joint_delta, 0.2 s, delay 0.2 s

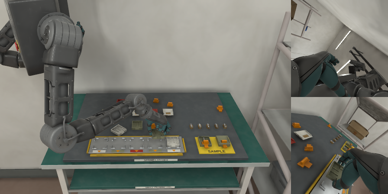R joints -23 19 -7 118 -10 -63 44, 389 -293 87, 0 1 -100, 92 -39 0, 51, tips 15 14 124, 24 79 125, 7 79 125, -10 42 56. L joints -54 13 -7 138 155 -81 13, 146 147 518, -40 -20 90, -79 57 -22, 96, tips 15 12 123, 21 -106 124, 4 -106 125, -13 -107 122. Torso joints 567. Base. Camera -119 -1053 873, 42 73 -54, 87 -50 0

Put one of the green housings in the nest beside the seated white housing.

R473460509476435514555486t501522496i499490499m500489498r500500500 L499500500500500500500500t500500500m500500500 B500500500
